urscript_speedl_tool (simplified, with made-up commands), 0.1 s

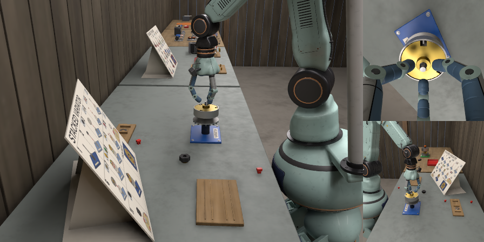R 86 370 1151, 3 100 -1, -47 2 88, 31, tips 0 -23 147, 20 12 146, -21 12 146. Base. Camera 512, 0 37 93, 100 0 0

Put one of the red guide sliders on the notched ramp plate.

speedl(in_tool([0.066, -0.002, -0.115, 0.00, 0.05, 0.50]), a=5)
rq_move(207)
set_thumb([0.000, -0.058, 0.028])
set_index([0.070, 0.046, 0.038])
set_middle([-0.060, 0.044, 0.028])
set_base([0.000, 0.000, 0.00])
